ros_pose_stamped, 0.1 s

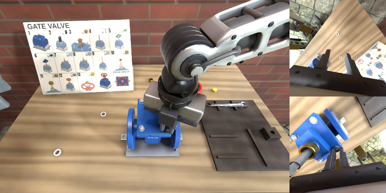R 292 -58 161, 0 0 -100, -40 -92 0, 12. L 301 284 274, 0 0 -100, 87 50 0, 43. Base. Head 0 49. Camera 118 0 475, 66 0 -75, 0 -100 0
right_pose: {position: {x: 0.2924, y: -0.0576, z: 0.1613}, orientation: {x: 0.979, y: -0.202, z: -0.001, w: 0.001}}
right_gripper: {position: 0.0120}
left_pose: {position: {x: 0.3012, y: 0.2836, z: 0.2739}, orientation: {x: 0.501, y: 0.865, z: 0.001, w: 0.001}}
left_gripper: {position: 0.0427}
base: {forward: 0.0000, left: 0.0000, turn_left: 0.000}
head: {pan: 0.000, tilt: 0.849}

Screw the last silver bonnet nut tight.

right_pose: {position: {x: 0.2924, y: -0.0586, z: 0.1613}, orientation: {x: 0.995, y: -0.098, z: -0.001, w: 0.001}}
right_gripper: {position: 0.0220}
left_pose: {position: {x: 0.3011, y: 0.2837, z: 0.2736}, orientation: {x: 0.501, y: 0.865, z: 0.001, w: 0.001}}
